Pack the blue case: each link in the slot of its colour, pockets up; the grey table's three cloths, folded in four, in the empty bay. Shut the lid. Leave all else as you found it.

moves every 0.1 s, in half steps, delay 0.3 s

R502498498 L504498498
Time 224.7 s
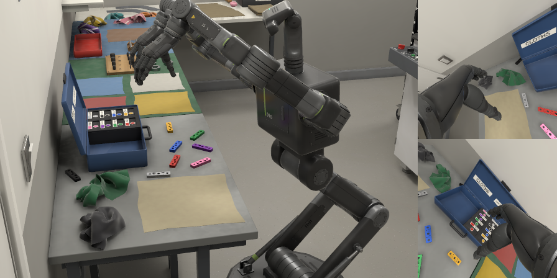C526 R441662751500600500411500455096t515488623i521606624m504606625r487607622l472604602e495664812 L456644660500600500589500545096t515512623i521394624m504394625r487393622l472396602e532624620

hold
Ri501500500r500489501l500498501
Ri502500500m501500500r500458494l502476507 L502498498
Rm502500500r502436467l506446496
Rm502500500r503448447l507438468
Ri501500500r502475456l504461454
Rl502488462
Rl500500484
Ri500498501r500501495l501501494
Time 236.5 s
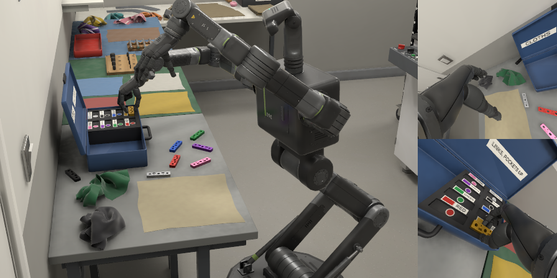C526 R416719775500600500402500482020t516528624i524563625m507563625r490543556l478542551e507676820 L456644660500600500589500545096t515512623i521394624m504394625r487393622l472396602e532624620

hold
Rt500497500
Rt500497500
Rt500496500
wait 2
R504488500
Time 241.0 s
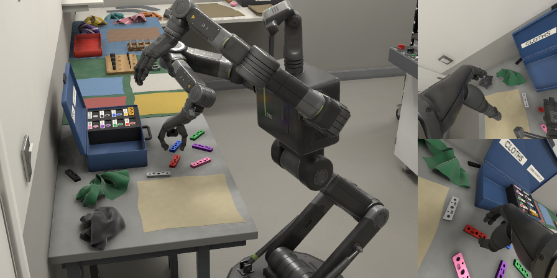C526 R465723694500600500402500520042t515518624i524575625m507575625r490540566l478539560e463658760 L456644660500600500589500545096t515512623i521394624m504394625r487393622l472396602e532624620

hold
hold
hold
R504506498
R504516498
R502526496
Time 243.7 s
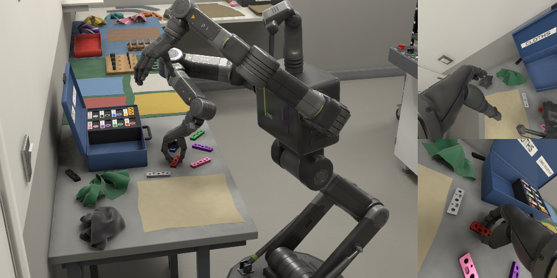C526 R465734693500600500402500520020t515527625i524561626m507562625r490540566l478539560e461665758 L456644660500600500589500545096t515512623i521394624m504394625r487393622l472396602e532624620

Rr500500497
Rl500500498
Rr500500497l500500498
hold
Rm499491496r500501497l500501498
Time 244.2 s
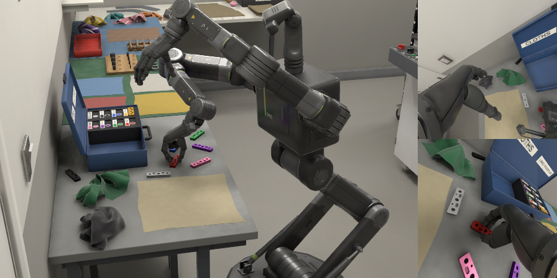C526 R465734693500600500402500520017t515530624i524562625m506562625r490540562l479539556e461665758 L456644660500600500589500545096t515512623i521394624m504394625r487393622l472396602e532624620

R504492500
R502482500
R500468504r500501498l500501498e506474508
R493458512500498500500t501516495i499492497e509472524
R485450525500494500500i499496499m500497500r499501499e516472551
R474446541500490500500t499489504i501503502m501504503r500499510l501498508
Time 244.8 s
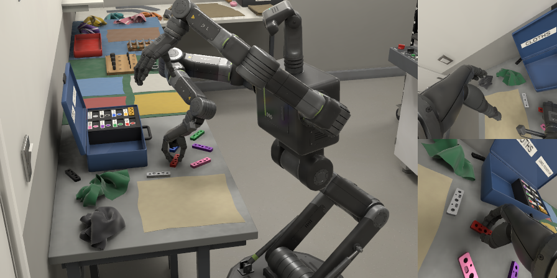C526 R465733693500600500402500520014t515532624i524561625m506560625r490541558l479540553e461664758 L455644660500600500589500545096t515512623i521394624m504394625r487393622l472396602e532624620

R463440554500486500500t499492504i501501502m501501503
R461444564502484500500t499495504i501500502m500499503r500499508
R459446566502482500500t500501502i500496501m500497501l500500502
R472464543t500504500i500495500m500496500
R489484518500496502500t500506500i500495500
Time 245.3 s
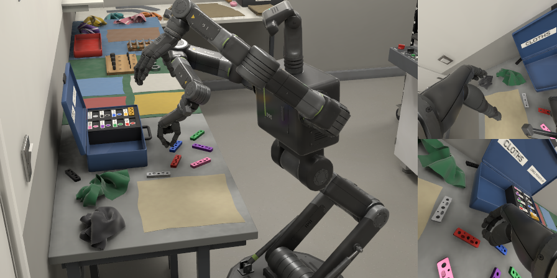C526 R460721701500600500401500514003t515538623i524557625m506555624r490540564l479539557e466658773 L456644660500600500589500545096t515512623i521394624m504394625r487393622l472396602e532624620

Rt500507498i499496498m500496498
Rt501512496i498493497m499493497r500500497l500500498
Rt502516493i498491496m499492496l501500497
Rt501507498i499496499m500496499r500500497
R504498496t500503499i500499499m500499499r500500498
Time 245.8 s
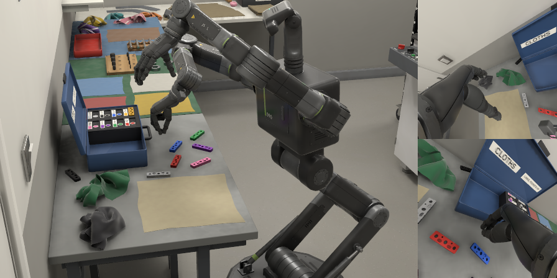C526 R454714710500600500400500506000t515541625i524551626m507551625r490540566l479539559e473658787 L456644660500600500589500545096t515512623i521394624m504394625r487393622l472396602e532624620

R513502485500504500500t500494501i501506501m500507501r500501500l500501500
R519508473500508500500t500484501i502516501m501516501r500500502l500500502
R524510467500510500500t500479501i501521501m501520501r500501503
R524510465500510500500t500482500i499515500m500518500r500500502l500500502
R526512467500510500500i498510499r500500502
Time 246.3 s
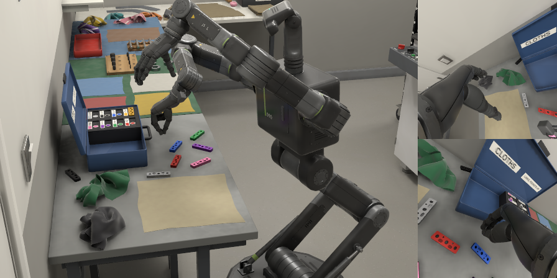C526 R454714709500600500400500507000t515542624i524552625m506551625r490540562l479539556e472658786 L456644661500600500589500545096t515512623i521394624m504394625r487393622l472396602e532624620

R525514469500510500500l500500501
R523516471500508500500
R521520473500506500500
R521522475500506500500e486504457
R519526479e490504459
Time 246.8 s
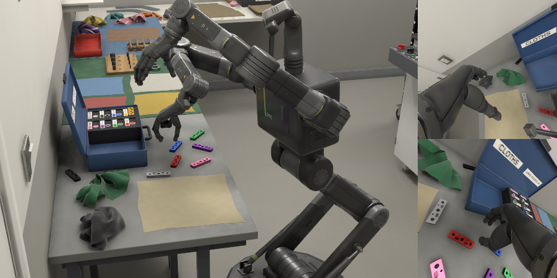C526 R460718701500600500401500515038t515520625i524573625m507574626r490540566l479539559e466658773 L455644660500600500589500545096t515512623i521394624m504394625r487393622l472396602e532624620

R517530483
R515532485
R513528489
R510520492
R506510496
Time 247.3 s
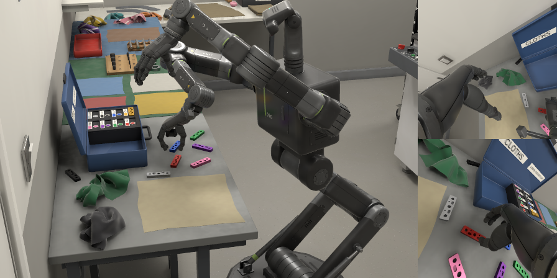C526 R464724695500600500402500519039t515520624i524574625m507574626r490540566l479539559e463659762 L456644660500600500589500545096t515512623i521394624m504394625r487393622l472396602e532623620

hold
hold
R504506498
R504516496
R506526494502502502500
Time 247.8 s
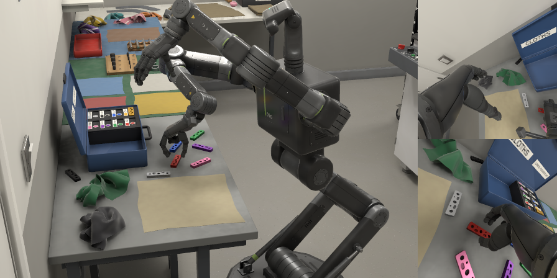C526 R466729694500600500402500519039t515520624i524574625m507574626r490540566l479539559e462662759 L456644660500600500589500545096t515512623i521394624m504394625r487393622l472396602e532624620

R506526494
R504516494
hold
hold
hold
